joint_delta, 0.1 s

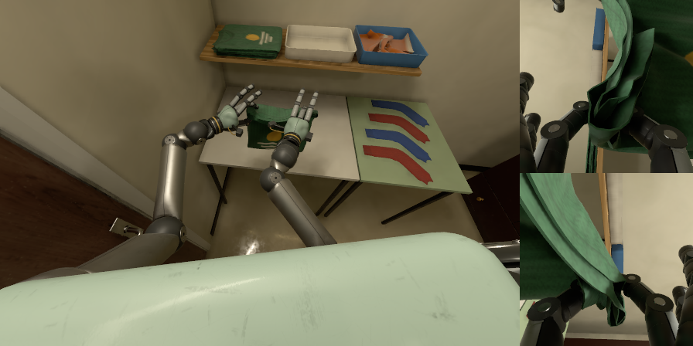R joints 7 -1 -31 107 65 -18 -21, 635 -228 1173, 87 -48 -7, 7 -2 100, 1, tips 0 -11 146, 23 78 145, 0 7 148, -23 78 145. L joints 26 -1 0 79 -63 -11 15, 676 -49 1171, 47 -88 -6, -6 3 -100, 2, tips 0 13 146, 23 -78 145, 0 -6 148, -23 -78 145. Torso joints 918. Base. Head -6 59. Camera 123 -7 1629, 51 -6 -86, -11 -99 0

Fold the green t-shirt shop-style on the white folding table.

R496502500489496507515499t500534477i500500500m500451459r500500500 L498500501487502506486498t500465477i500500500m500548459r500499500 T521 B500500500
